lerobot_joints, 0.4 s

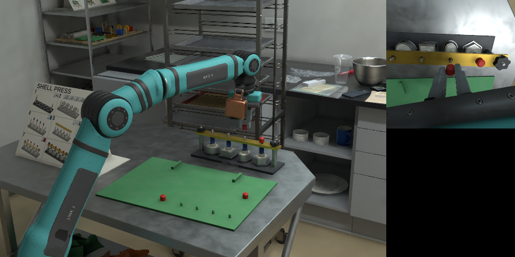R joints -6 28 61 0 91 147, 924 90 151, 0 0 -100, 63 -78 0, 17. Camera -188 -1311 799, 50 79 -35, 84 -55 -3
{"j1.pos": -5.9, "j2.pos": 27.7, "j3.pos": 61.4, "j4.pos": 0.2, "j5.pos": 90.6, "j6.pos": 147.2, "grip.pos": 15}

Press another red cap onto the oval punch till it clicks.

{"j1.pos": -5.9, "j2.pos": 27.5, "j3.pos": 64.2, "j4.pos": 0.2, "j5.pos": 87.9, "j6.pos": 147.1, "grip.pos": 0}
